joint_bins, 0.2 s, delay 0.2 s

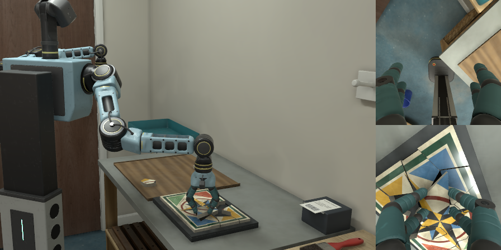R joints -50 23 78 80 -126 89 1, -43 -666 56, 1 0 -100, -27 96 0, 31, tips 19 -25 131, 19 23 130, -19 26 131, -19 -24 131. L joints 99 20 -87 78 -82 97 -30, 512 54 327, 0 0 -100, 0 -100 0, 112, tips 19 66 131, 19 -66 131, -19 -66 131, -19 66 131. Torso joints 832. Base. Camera -1296 -1051 636, 92 33 -22, 34 -94 2

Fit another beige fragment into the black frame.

125 140 124 109 142 133 90 37 128 128 128 128 128 128 128 128 128 128 128 128 128 128 128 128 128 128 128 255 128 128 128 128 128 128 128 128 128 128 128 128 128 128 128 128
